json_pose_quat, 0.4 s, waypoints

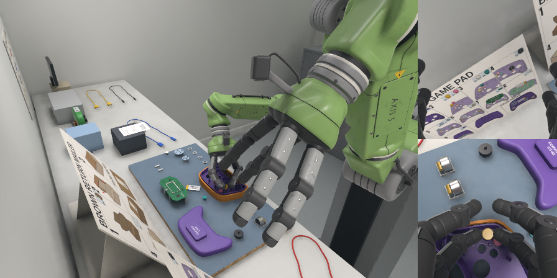R 454 -25 76, 4 67 -75, 100 -5 1, 11, tips 18 -13 147, 18 13 147, -18 14 147, -18 -14 147. L 554 361 401, 64 12 -76, -16 -94 -29, 126, tips 18 74 147, 18 -74 147, -18 -74 147, -18 74 147. Base. Camera 654 596 622, -19 -84 -51, -98 22 0
{"right": {"position": [0.454, -0.025, 0.076], "rotation": [0.244, -0.677, -0.644, -0.261], "gripper": 0.011, "thumb": [0.018, -0.013, 0.147], "index": [0.018, 0.013, 0.147], "middle": [-0.018, 0.014, 0.147], "ring": [-0.018, -0.014, 0.147]}, "left": {"position": [0.554, 0.361, 0.401], "rotation": [0.110, -0.929, 0.126, -0.330], "gripper": 0.126, "thumb": [0.018, 0.074, 0.147], "index": [0.018, -0.074, 0.147], "middle": [-0.018, -0.074, 0.147], "ring": [-0.018, 0.074, 0.147]}, "base": [0.000, 0.000, 0.000]}

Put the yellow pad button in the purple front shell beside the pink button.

{"right": {"position": [0.453, -0.024, 0.073], "rotation": [0.245, -0.674, -0.647, -0.259], "gripper": 0.010, "middle": [-0.018, 0.012, 0.147], "ring": [-0.018, -0.012, 0.146]}}
